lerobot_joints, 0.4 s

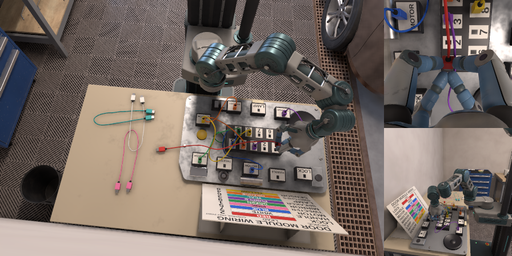R joints -12 -51 38 75 50 80 -120, 472 327 114, 0 -30 -95, -71 67 -22, 12, tips 0 -22 156, 22 0 156, 0 9 150, -10 0 150. Torso joints 593. Base. Camera 830 6 1074, -38 -3 -93, -11 99 1
{"j1.pos": -12.2, "j2.pos": -51.5, "j3.pos": 38.0, "j4.pos": 74.6, "j5.pos": 50.1, "j6.pos": 79.6, "j7.pos": -120.2, "grip.pos": 7, "thumb_x.pos": 0.0, "thumb_y.pos": -22.0, "thumb_z.pos": 156.0, "index_x.pos": 22.0, "index_y.pos": 0.0, "index_z.pos": 155.6, "middle_x.pos": 0.0, "middle_y.pos": 8.8, "middle_z.pos": 150.4, "ring_x.pos": -9.8, "ring_y.pos": 0.0, "ring_z.pos": 150.5, "t1.pos": 593.0, "forward.pos": 0.0, "left.pos": 0.0, "turn_left.pos": 0.0}

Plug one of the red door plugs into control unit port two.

{"j1.pos": -28.0, "j2.pos": -32.7, "j3.pos": 37.7, "j4.pos": 81.0, "j5.pos": 65.2, "j6.pos": 76.3, "j7.pos": -138.4, "grip.pos": 0, "thumb_x.pos": 0.0, "thumb_y.pos": -9.1, "thumb_z.pos": 150.0, "index_x.pos": 2.1, "index_y.pos": 0.0, "index_z.pos": 145.8, "middle_x.pos": 0.0, "middle_y.pos": 2.0, "middle_z.pos": 146.6, "ring_x.pos": -3.0, "ring_y.pos": 0.0, "ring_z.pos": 146.8, "t1.pos": 593.0, "forward.pos": 0.1, "left.pos": 0.0, "turn_left.pos": 0.0}
